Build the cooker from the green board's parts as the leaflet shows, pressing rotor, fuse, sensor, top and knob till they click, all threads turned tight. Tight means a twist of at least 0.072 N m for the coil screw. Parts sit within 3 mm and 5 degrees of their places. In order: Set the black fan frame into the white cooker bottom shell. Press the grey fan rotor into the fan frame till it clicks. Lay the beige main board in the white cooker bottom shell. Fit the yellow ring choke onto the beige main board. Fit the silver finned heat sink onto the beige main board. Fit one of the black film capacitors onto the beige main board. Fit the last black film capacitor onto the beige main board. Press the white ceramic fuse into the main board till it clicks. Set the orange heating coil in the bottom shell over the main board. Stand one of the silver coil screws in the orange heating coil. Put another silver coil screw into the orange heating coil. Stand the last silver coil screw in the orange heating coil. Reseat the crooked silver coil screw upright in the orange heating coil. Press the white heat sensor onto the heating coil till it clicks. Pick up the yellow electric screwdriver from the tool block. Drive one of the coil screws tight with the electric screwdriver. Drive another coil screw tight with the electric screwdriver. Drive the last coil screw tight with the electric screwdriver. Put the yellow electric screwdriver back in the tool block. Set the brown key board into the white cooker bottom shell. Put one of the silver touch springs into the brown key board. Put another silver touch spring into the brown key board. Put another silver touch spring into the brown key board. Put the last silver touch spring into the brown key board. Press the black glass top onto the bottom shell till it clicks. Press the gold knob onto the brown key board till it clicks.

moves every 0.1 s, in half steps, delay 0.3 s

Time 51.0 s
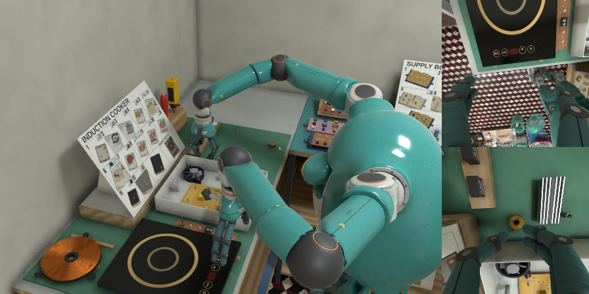C534 R484732581500600500595500469024t500479645i512520647m488520646e553653604 L508696439500600500548500587126t500575645i512426647m488426647e538640371

hold
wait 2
R503508508t500493500i500507500m500507500
R506514513498500501500
R507514515
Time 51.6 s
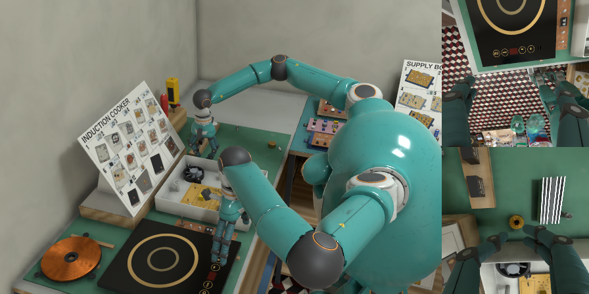C534 R484732581500600500595500469024t500479645i512520647m488520646e553653604 L508696439500600500548500587126t500575645i512426647m488426647e538640371

R504510510
R500518504
R501528502
R500530500
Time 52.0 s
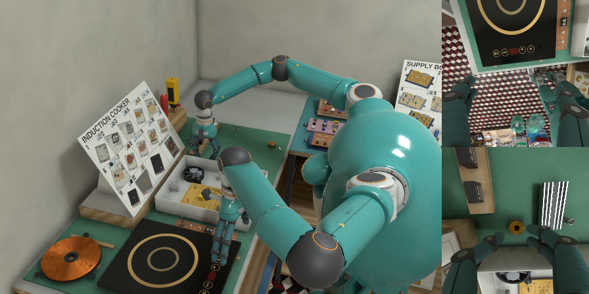C534 R485735584500600499595500469037t500472645i512527647m488527646e555655605 L508696439500600500549500587126t500575645i512426647m488426647e538640371

R500524500
R500514500
R500506500
hold
